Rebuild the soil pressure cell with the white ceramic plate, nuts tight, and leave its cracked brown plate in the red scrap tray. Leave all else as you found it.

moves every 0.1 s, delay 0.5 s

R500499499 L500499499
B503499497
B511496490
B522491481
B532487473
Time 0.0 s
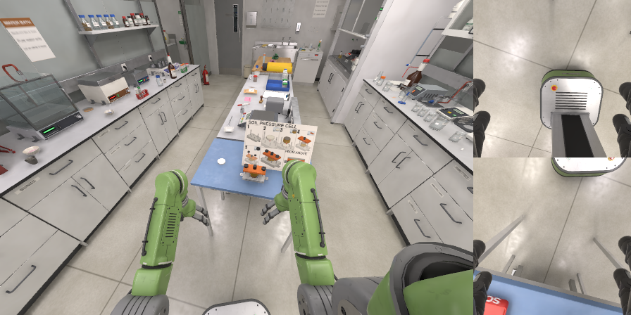C543 R542649324500600500401500487126t518426647i518574647m482574647r482426647e544614252 L447657321500600500599500512126t518574647i518426647m482426647r482574647e447616247

B540483465
B547480459
B551478455
B553478453
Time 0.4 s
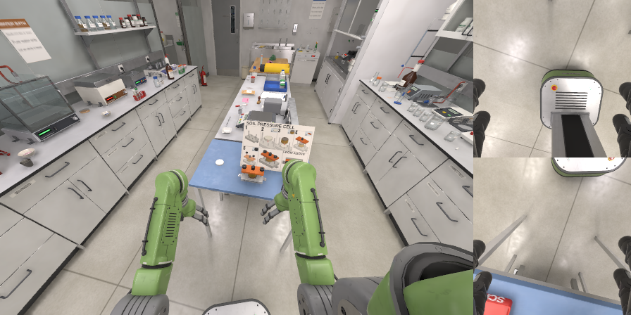C543 R543648325500600501401500488126t518426647i518574647m482574647r482426647e544614254 L448657323500600501599500512126t518574647i518426647m482426647r482574647e447616248

B552478453
B549479456
B544481460
B538484466
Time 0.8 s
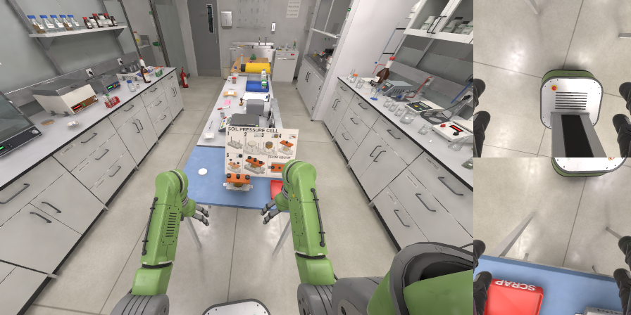C543 R543649324500600500401500488126t518426647i518574647m482574647r482426647e543614249 L448657321500600500599500512126t518574647i518426647m482426647r482574647e446616243

B529488474
B519492483
B509497493
hold
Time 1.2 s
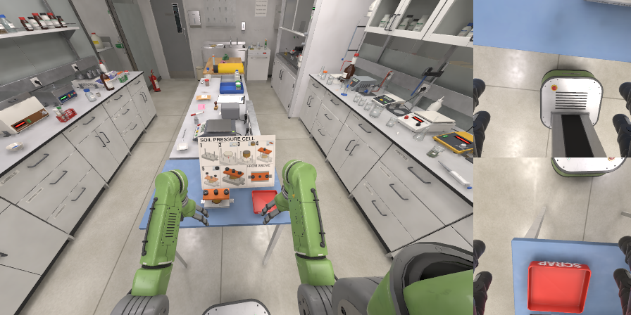C543 R542649323500600500401500488126t518426647i518574647m482574647r482426647e544614251 L447657321500600500599500512126t518574647i518426647m482426647r482574647e447616246

hold
hold
hold
hold
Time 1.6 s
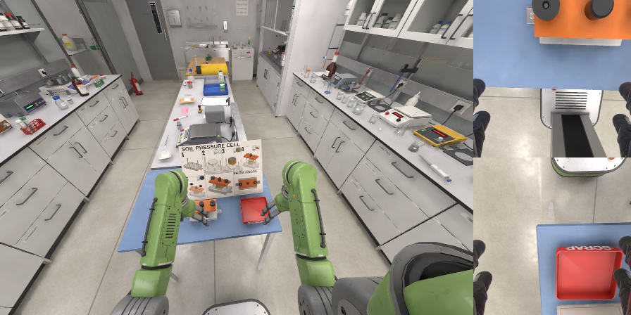C543 R542649323499600500401499488126t518426647i518574647m482574647r482426647e543614249 L447657320500600500599500512126t518574647i518426647m482426647r482574647e446616245

hold
hold
hold
hold
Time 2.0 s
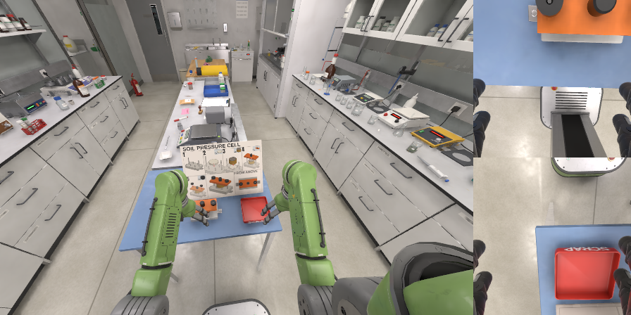C543 R543649324500600500401500488126t518426647i518574647m482574647r482426647e545614253 L448657322500600500599500512126t518574647i518426647m482426647r482574647e447616248

R490499501500507500500t500502500i500498500m500498500r500502500 L486500495500498500500t500498500i500502500m500502500r500498500
R479500505500516500500t500508500i500493500m500493500r500507500 L471502492500496500500t500492500i500508500m500508500r500492500
R467501509500525499500t500512500i500488500m500488500r500512500 L457503489500493500500t500488500i500512500m500512500r500488500e494504492
R458501511501532500500t500511500i500489500m500489500r500511500e496499508 L447503486500492500500t500489500i500511500m500511500r500489500e493506493
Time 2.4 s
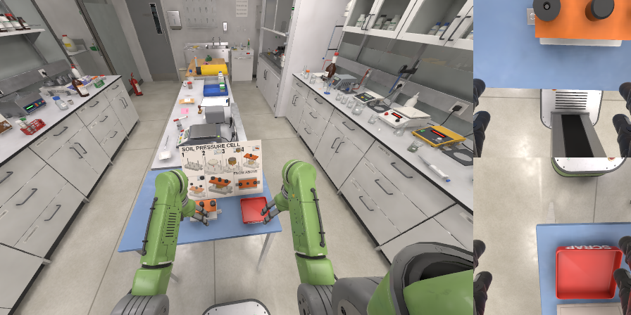C543 R542649324500600500401500487126t518426647i518574647m482574647r482426647e544614252 L447657321500600500599500512126t518574647i518426647m482426647r482574647e447616247

R453500511501535500500t500508500i500489500m500489500r500511500e490501518 L442503484500491500500t500492500i500511500m500511500r500489500e496502497
R451499511501536501500t500505500i500489500m500489500r500511500e493502513 L441503483500491501500t500494500i500511500m500511500r500489500e492501498
R451500512501537501500t500505500i500489500m500489500r500511500 L441503483500491501500t500495500i500511500m500511500r500489500
R452500512500537501500t500506500i500489500m500489500r500511500 L442502484500491501500t500495500i500511500m500511500r500489500
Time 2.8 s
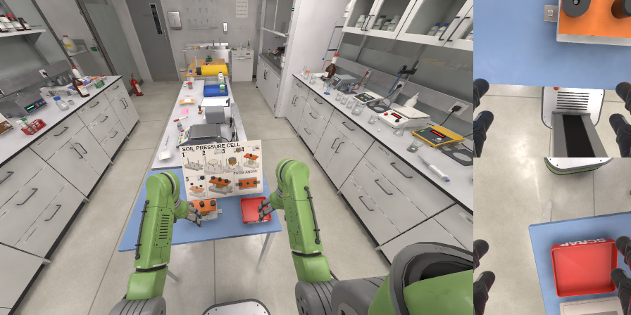C543 R534649326501600500400501510116t518434647i518566647m482566647r482434647e543614255 L436657319500600500598500518116t518566647i518434647m482434647r482566647e445616245

R453500513500537501500t500507500i500489500m500489500r500511500 L443503484500491501500t500493500i500511500m500511500r500489500
R453500513501537501500t500508500i500489500m500489500r500511500 L446502485500492501500t500492500i500511500m500511500r500489500
R452500512501536501500t500508500i500489500m500489500r500511500 L456502487499494501500t500491500i500504500m500504500r500496500
R453499511501536501500t500509500i500489500m500489500r500511500 L470501491499495501500t500491500i500505500m500505500r500495500
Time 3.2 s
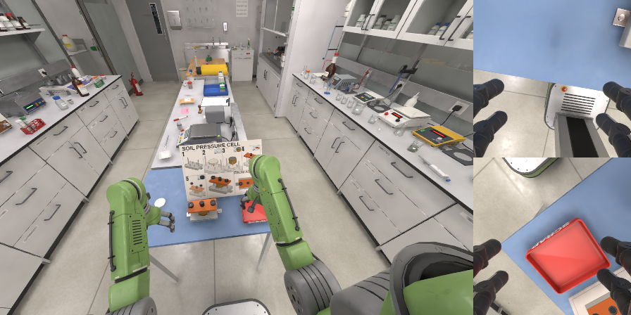C543 R514649332501600500420501560093t518444647i518552647m482552647r482448647e538613264 L411658312501600501595499531092t518556647i518448647m482448647r482552647e441617244

R456499511502535501500t500509500i500489500m500489500r500511500 L485500495t500491500i500504500m500504500r500496500
R460500510502532501500t500509500i500494500m500494500r500506500e476496517 L496499498t500501500i500502500m500502500r500498500
R469499507501525502500t500511500i500494500m500494500r500506500 Lt500488498i500522496m500522496r500478496
R479499505501517502500t500512499 Lt500497500i500501500m500501500r500499500
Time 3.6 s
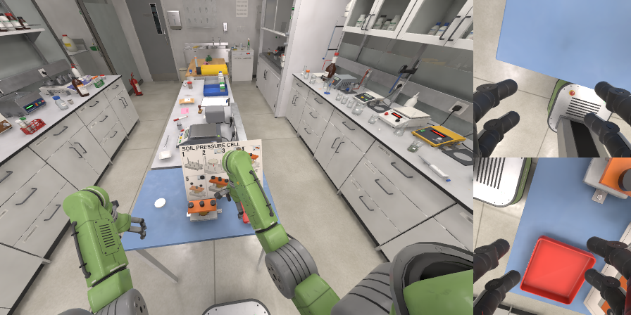C543 R493650337502600499463502593070t518453647i518539647m482539647r482461647e527614275 L389660305501600500591499542071t518547647i518459647m482459647r482540647e435616247

R491500502501509501500t500512497i500479494m500479494r500521494 Lt500488498i500513497m500513497r500487497
R498499500501503501500t500502500i500499500m500499500r500501500 Lt500502500i500491501m500491501r500509501
Rt500500501
R502499499i500509502m500509502r500491502 Lt500505501
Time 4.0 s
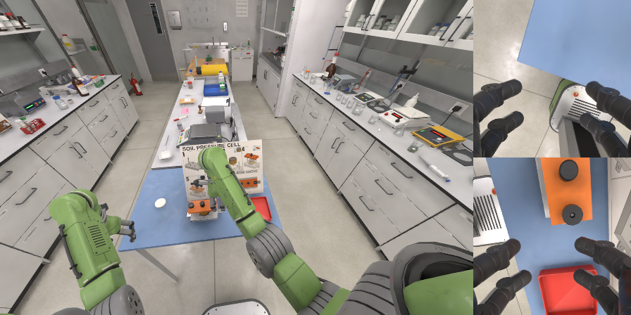C543 R475650341502600499509501600048t518465647i518529647m482529647r482471647e517613283 L385661304501600500590499544057t518539647i518467646m482467646r482533646e433616248

hold
L501499499
R502499500
R503499499 L502498499
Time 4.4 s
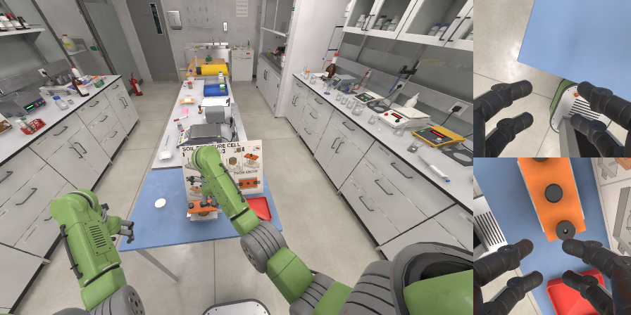C543 R472650342501600500517500598036t518473647i518524647m482524647r482476647e515613284 L385661304500600500590500544053t518535646i518466646m482466646r482534646e433616248

hold
hold
hold
R502506505t500501500i500499500m500499500r500501500
R503513510500501501500
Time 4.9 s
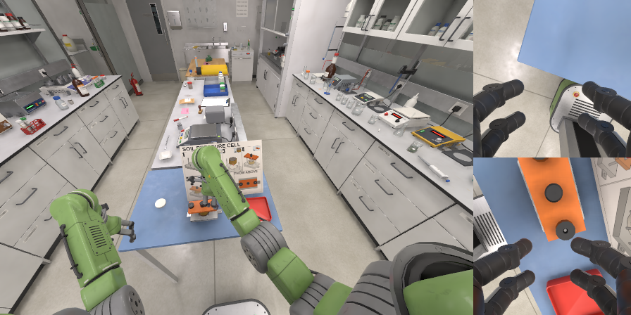C543 R473650342501600500517500599037t518473647i518527647m482527647r482473647e516613284 L385661304500600500590500544057t518537647i518464646m482464646r482536646e433616247

R503518510
R502520507501501500500 L501499499
R502517503
R502513499
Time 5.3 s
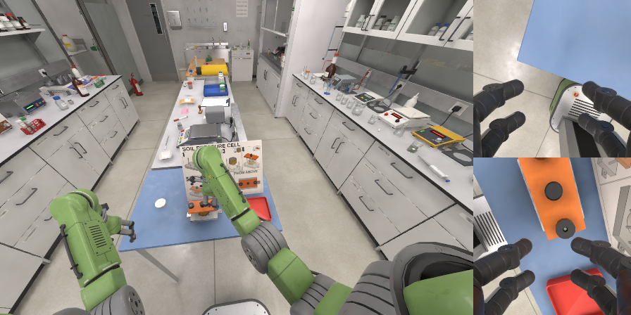C543 R473651343501600500517500599037t518473647i518527647m482527647r482473647e515614285 L385660305500600500590500544057t518537647i518464646m482464646r482536646e433616248

R502510498
R501509499t500503500i500497500m500497500r500503500
R501507500t500509500i500492500m500491500r500508500
R501504499t500505498i500493498m500493498r500507498
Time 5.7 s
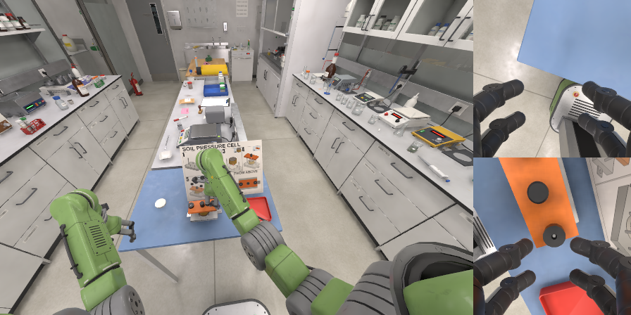C543 R473659346501600500519500598036t518474647i518526647m482526647r482474647e516619286 L385660304500600500590500544057t518537647i518464646m482464646r482536646e433616247

R501501499t500521491i500471487m500471487r500529487
Rt500500501i500500501m500497500r500503500
Rt500497501i500502501m500502503r500498503
Rt500513495i500480492m500491497r500509497
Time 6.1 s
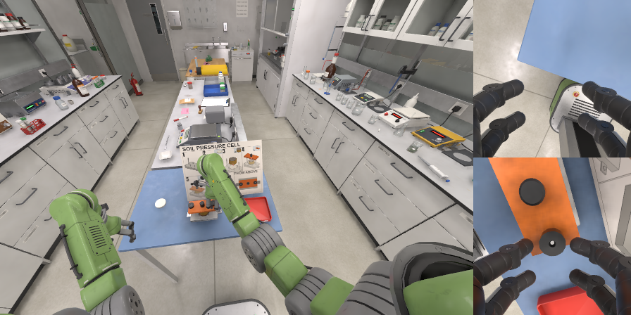C543 R473663347500600500519500598032t518476647i518524647m482524647r482476647e516622286 L385660304500600500590500544057t518537647i518464646m482464646r482536646e433616248

Rt500532482i500456472m500463475r500537475
Rt500543468i500443448m500451451r500549451
R501499500500496501500t500541470i500445451m500457458r500543458
R502499501500488501500t500542471i500444452m500457460r500543460
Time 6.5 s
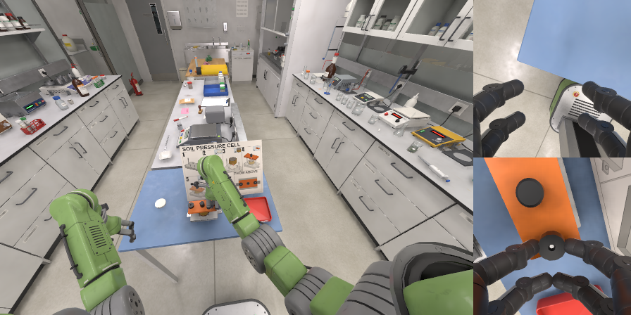C543 R473664347500600500519500598024t518480647i518520647m482512645r482488645e516622285 L385660304500600500590500544057t518537647i518464646m482464646r482536646e433616247

R502498502500483500500t500542470i500444450m500457459r500543459
R501498503500482500500i500443449m500456458
R501499503500481500500
R501499503500479500500
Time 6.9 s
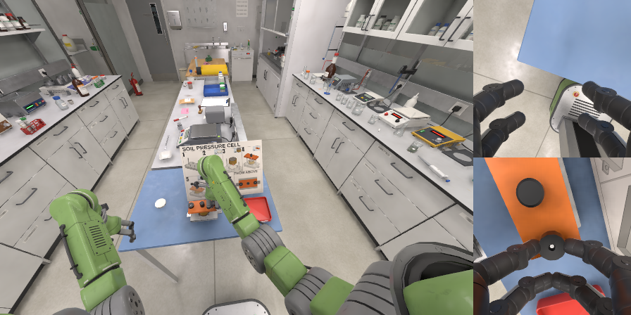C543 R474665347500600500516500599018t518484644i518518645m482504641r482496640e516622285 L385660304500600500590500544057t518537647i518464646m482464646r482536646e433616247

R500499502500483500500
hold
R501499500
hold
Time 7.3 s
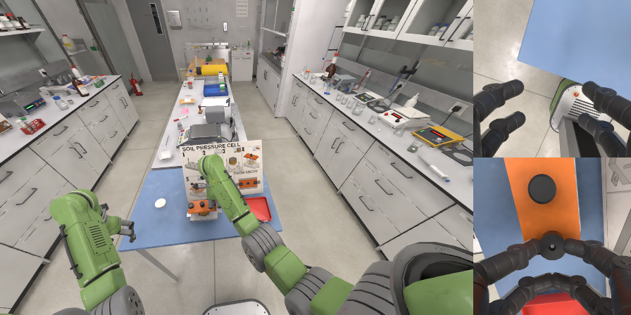C543 R474665348500600500494500600019t519483644i518518645m482504641r482496641e516621286 L385660304500600500590500544057t518537647i518464646m482464646r482536646e433616247

hold
R500499503500476500500
R498499505500452500500
R496498506500443500500
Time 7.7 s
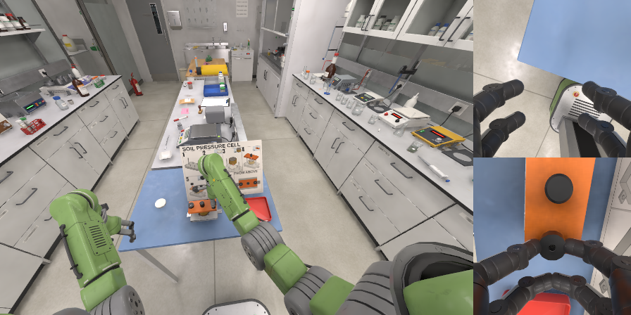C543 R473665349500600500476500597018t519483644i518518645m482504641r482495641e516620287 L385660304500600500590500544057t518537647i518464646m482464646r482536646e433616248

R495498505500443500500
R494498503500443501500
R493498501500443500500
R493498500500443500500
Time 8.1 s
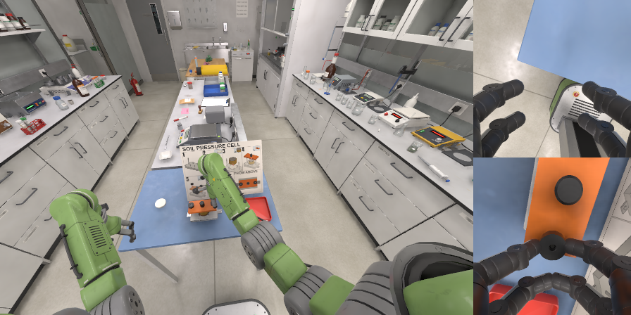C543 R473665350500600500444500583019t519484644i518518645m482504641r482495641e515618288 L385660304500600500590500544057t518537647i518464646m482464646r482536646e433616247

R493498498500446500500t500534479i500451465m500464470r500537471
R496498498500465500500t500513495i500480493m500485493r500515493
R500498498500489500500t500499500i500500501m500500501r500501500
R504498499500520500500t500499500i500501500m500501500r500500499e501495502
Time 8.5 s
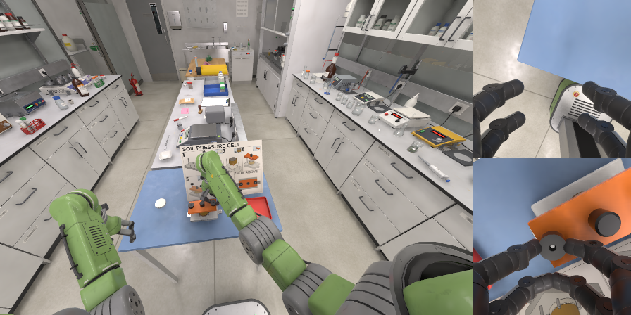C543 R469664352500600500400500500019t518484644i518518645m482504641r482495641e514614289 L385660304500600500590500544057t518537647i518464646m482464646r482536646e434616247

R508498500500545500500t500499499i500501499m500501499r500499499e503500502
R510498499500556500500t500499499i500501499m500501499r500499499e504505499
R510499497500558500500i500501499
R509499496500558500500t500499500
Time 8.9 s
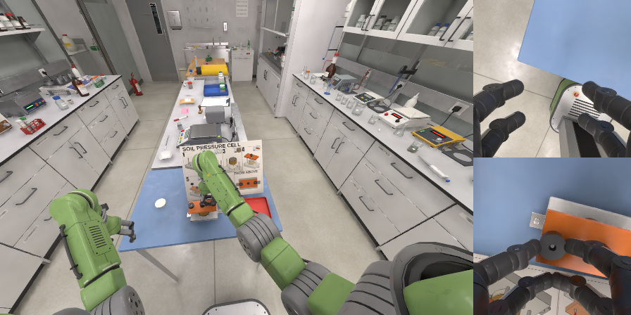C543 R468664352500600500406500465023t518481645i518520646m482506643r482494642e512612289 L385661304500600500590500544057t518537647i518464646m482464646r482536646e434616247

R508500494500558500500
R507500493500558500500m500501500r500499500
R506500491500558500500t500498502i500500501m500507505r500493505
R504500490500559500500t500496502i500494501
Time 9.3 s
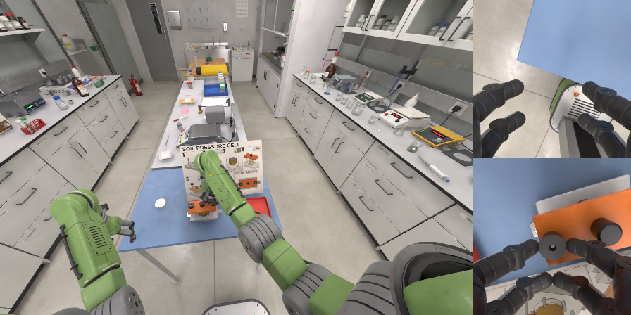C543 R471664352500600500406500535026t518480644i518522646m482507642r482492642e514613289 L385660304500600500590500544057t518537647i518464646m482464646r482536646e433616247

R501501491500555500500t500502500i500495499m500500501r500499502
R501501494500533500500t500520492i500473488m500475487r500525487
R501500497500511500500t500536481i500454469m500456466r500544467
Rt500542470i500445451m500453452r500547452
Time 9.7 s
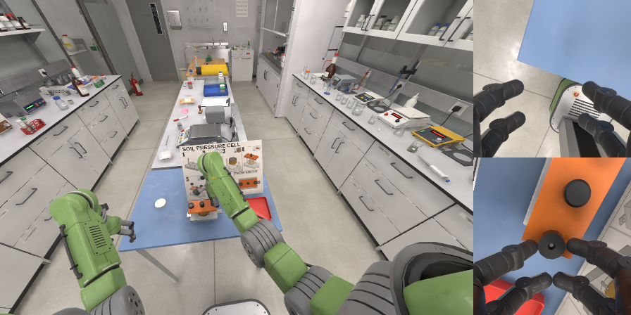C543 R474664349500600500467500594027t518479645i518522645m482509643r482490643e516619287 L385660304500600500590500544057t518537647i518464646m482464646r482536646e433616247

Rt500541471i500446452m500455455r500545455
Rt500541471i500445451m500455455r500546455
hold
hold
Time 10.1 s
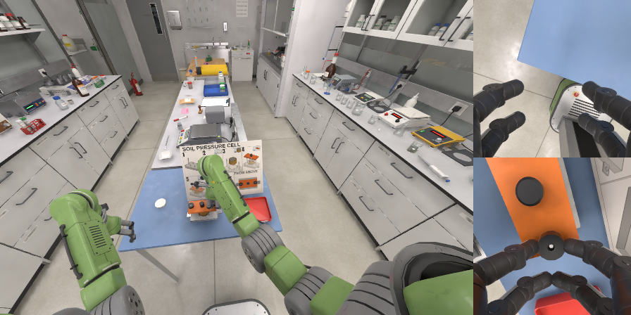C543 R474665347500600500518500598019t518483644i518517645m482504641r482495641e516622285 L385660304500600500590500544057t518537647i518464646m482464646r482536646e434616247

hold
R501497499
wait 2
R501498502500477501500
R501498506500453501500
R500498507500443501500
R498497507500443500500
R496497506500443500500
R495497504500442500500
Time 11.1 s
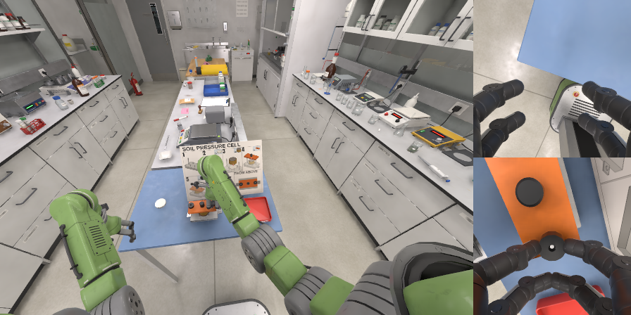C543 R474664347500600500514500599019t518483644i518518645m482504641r482495642e516622286 L385660304500600500590500544057t518537647i518464646m482464646r482536646e434616247

R494497503500442501500
R493498501500443501500
R493497499500443500500
R494497498500446500500t500533481i500453467m500462469r500539469
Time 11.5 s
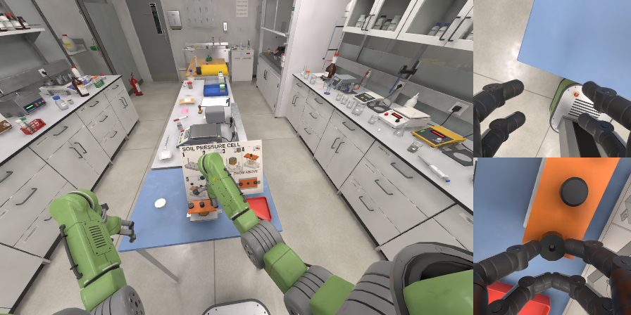C543 R473664350500600500436501577019t518483644i518518645m482504641r482495642e515617288 L385660304500600500590500544057t518537647i518464646m482464646r482536646e434616247

R496497498500465500500t500512495i500481492m500485492r500516492
R500497498500489500500t500499500i500500501m500499500r500501500
R505497500500520500500t500499500i500501500m500501500r500499500e501493501 Le499501501
R508497500500545500500t500499499i500501499r500499499
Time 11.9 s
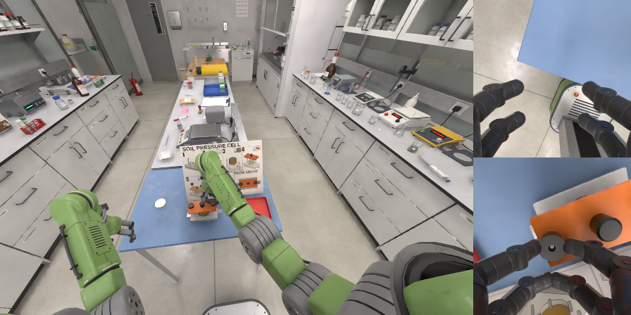C543 R469664352500600500400500501019t518483644i518518645m482504641r482495642e513613289 L385660304500600500590500544057t518537647i518464646m482464646r482536646e434616247

R509498499500556500500t500499499i500501499m500501499r500499499
R510500498500558500500
R510500496500558500500t500499500
R509500494500558500500
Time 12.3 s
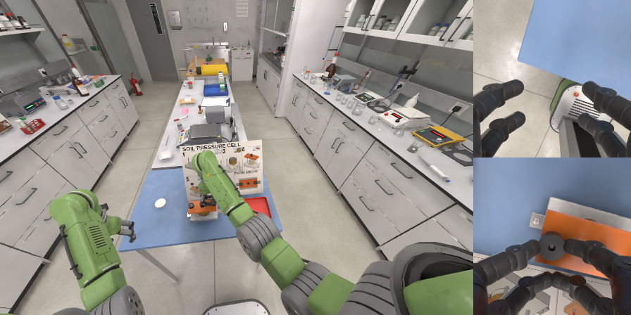C543 R468664352500600500406500465023t518481645i518520646m482506643r482493643e513611289 L385661304500600500590500544057t518537647i518464646m482464646r482536646e434616247

R507500492500559500500
R505499491500558500500t501498503i500500502m500507505r500494505
R503500490500558500500t501503503i500498502
R502501491500554500500t500507502r500495503
